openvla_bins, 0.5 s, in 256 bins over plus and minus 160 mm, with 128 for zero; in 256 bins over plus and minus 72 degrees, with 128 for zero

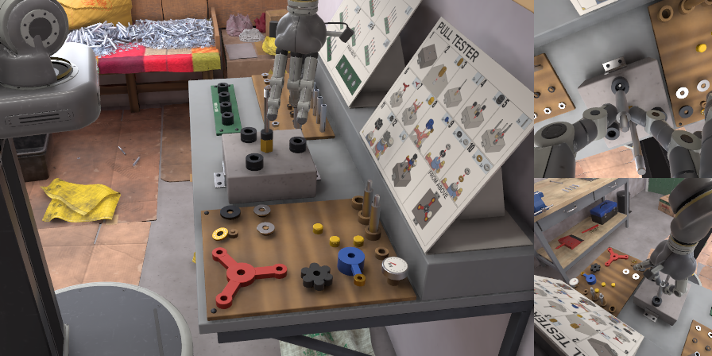R 67 -174 1222, -1 86 51, -26 49 -83, 13, tips 0 -19 176, 30 108 170, 0 17 178, -30 106 171. Camera 716, 0 -84 -55

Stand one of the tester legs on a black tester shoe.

129 140 136 126 128 129 0 128 128 128 128 128 128 128 128 128 128 128 128
